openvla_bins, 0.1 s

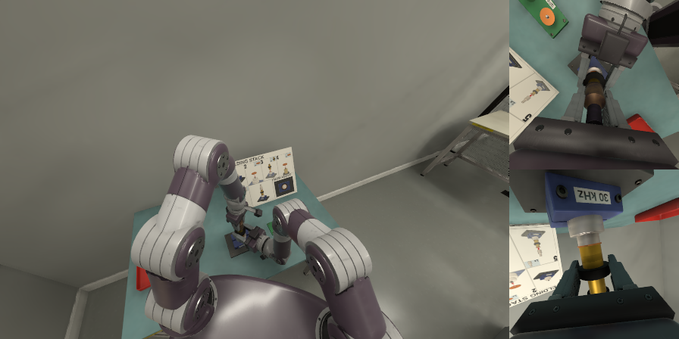R -72 286 799, -79 -21 57, -57 58 -58, 51. L -69 240 751, 0 71 70, -46 62 -63, 33. Base. Camera 885, 0 -71 -70

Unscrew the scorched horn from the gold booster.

128 128 128 128 128 128 111 128 128 128 128 99 100 64 128 128 128
